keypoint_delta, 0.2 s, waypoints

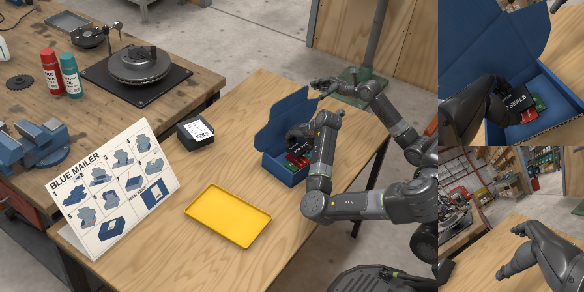R 404 1133 1568, -88 47 -1, -2 0 100, 96, tips 15 -10 124, 21 101 126, 4 103 126, -12 104 121, -28 103 103. L 315 1196 1303, 0 100 0, 66 1 -75, 52, tips 15 -12 125, 21 -79 126, 4 -80 125, -13 -80 122, -28 -75 109. Base. Camera 2093, 0 68 74, 100 0 0

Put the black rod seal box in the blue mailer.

R498500499501500505501500496t500500501i500501499m500500500r500500500l500500500 L502530502491500510510500489t500480497i500511499m500507499r500503500l500500500 B500500500
